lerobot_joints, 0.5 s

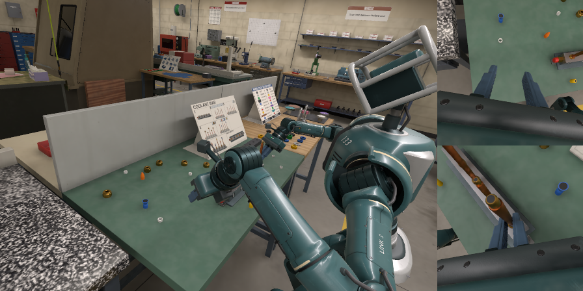R joints 49 59 -51 120 -101 61 -9, 450 -147 88, 33 56 -76, 87 -50 1, 11. L joints 136 104 -114 123 -88 75 1, 400 409 207, 58 -21 -79, -34 -94 0, 45. Torso joints 373. Base. Camera 116 829 586, 46 -78 -42, -83 -54 10
{"right_j1.pos": 48.7, "right_j2.pos": 59.2, "right_j3.pos": -51.4, "right_j4.pos": 120.5, "right_j5.pos": -101.2, "right_j6.pos": 61.0, "right_j7.pos": -8.6, "right_grip.pos": 10, "left_j1.pos": 136.4, "left_j2.pos": 104.3, "left_j3.pos": -114.0, "left_j4.pos": 122.7, "left_j5.pos": -88.2, "left_j6.pos": 75.3, "left_j7.pos": 1.1, "left_grip.pos": 41, "t1.pos": 373.2, "forward.pos": 0.0, "left.pos": 0.0, "turn_left.pos": 0.0}

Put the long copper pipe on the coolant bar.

{"right_j1.pos": 47.2, "right_j2.pos": 59.2, "right_j3.pos": -52.0, "right_j4.pos": 120.0, "right_j5.pos": -102.4, "right_j6.pos": 59.5, "right_j7.pos": -9.4, "right_grip.pos": 0, "left_j1.pos": 136.3, "left_j2.pos": 104.2, "left_j3.pos": -114.0, "left_j4.pos": 122.6, "left_j5.pos": -88.2, "left_j6.pos": 75.3, "left_j7.pos": 1.1, "left_grip.pos": 41, "t1.pos": 373.1, "forward.pos": -0.1, "left.pos": 0.1, "turn_left.pos": 0.0}
